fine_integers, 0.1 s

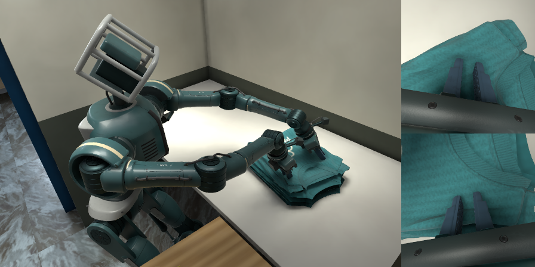R 578 134 883, 29 26 -92, 64 -76 -1, 17. L 718 267 883, 55 5 -83, 6 -100 -2, 17. Base. Camera 508 -767 1640, -23 81 -53, 97 22 -9
57785,13432,88280,-27678,-10075,-5566,1694,71838,26718,88287,-29745,-844,-8992,1699,0,0,0

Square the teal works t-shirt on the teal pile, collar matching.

58111,13113,88083,-27707,-10071,-5551,1711,72114,26250,88188,-29770,-814,-9007,1709,-4,16,-3
